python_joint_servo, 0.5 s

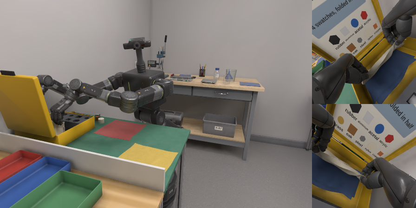R joints 78 21 -26 65 43 -88 -5, 700 -230 895, -2 0 -100, 93 36 -2, 0, tips 16 45 122, 20 59 125, 4 58 125, -12 53 121, -28 55 109. L joints 94 3 -73 70 44 -82 69, 647 -78 893, 5 -14 -99, -100 -5 -4, 0, tips 15 -39 125, 20 -51 126, 4 -50 125, -13 -47 122, -27 -49 109. Torso joints 171. Base. Camera 1084 974 1307, -74 -61 -29, -64 77 2
right.servo_j([1.362, 0.373, -0.454, 1.140, 0.747, -1.533, -0.081])
right.gripper.move(0.000)
right.move_thumb(0.016, 0.045, 0.122)
right.move_index(0.020, 0.059, 0.125)
right.move_middle(0.004, 0.058, 0.125)
right.move_ring(-0.012, 0.053, 0.121)
right.move_little(-0.028, 0.055, 0.109)
left.servo_j([1.647, 0.045, -1.267, 1.227, 0.775, -1.425, 1.211])
left.gripper.move(0.000)
left.move_thumb(0.015, -0.039, 0.125)
left.move_index(0.020, -0.051, 0.126)
left.move_middle(0.004, -0.050, 0.125)
left.move_ring(-0.013, -0.047, 0.122)
left.move_little(-0.027, -0.049, 0.109)
torso.move(0.171)
base.move(0.000, 0.000, 0.000)

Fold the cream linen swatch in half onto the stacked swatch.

right.servo_j([1.412, 0.364, -0.439, 1.128, 0.749, -1.529, -0.083])
right.move_thumb(0.017, 0.057, 0.117)
right.move_index(0.020, 0.049, 0.122)
right.move_middle(0.004, 0.053, 0.123)
right.move_ring(-0.012, 0.053, 0.122)
left.servo_j([1.701, 0.032, -1.220, 1.184, 0.820, -1.458, 1.151])
left.move_thumb(0.017, -0.064, 0.115)
left.move_index(0.020, -0.038, 0.121)
left.move_middle(0.005, -0.044, 0.123)
left.move_little(-0.028, -0.050, 0.109)
